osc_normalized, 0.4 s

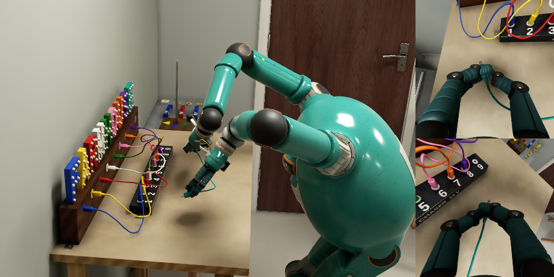R 495 -67 955, 29 -65 -71, -70 -65 31, 0, tips 0 -6 143, 12 -2 142, -12 14 147. L 466 245 957, 57 25 -78, 8 -97 -25, 0, tips 0 9 145, 12 5 141, -12 -11 147. Base. Camera 307 1719 1744, 7 -92 -39, -100 -9 3

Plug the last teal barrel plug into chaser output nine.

[0.000, 0.000, 0.000, 0.000, 0.000, 0.000, 1.00, 0.000, 0.000, 0.000, 0.000, 0.000, 0.000, 0.000, 0.000, 0.000, 0.000, 0.000, 0.000, 0.000, 0.000, 0.000, 1.00, 0.000, 0.000, 0.000, 0.000, 0.000, 0.000, 0.000, 0.000, 0.000, 0.006, -0.028, 0.000]
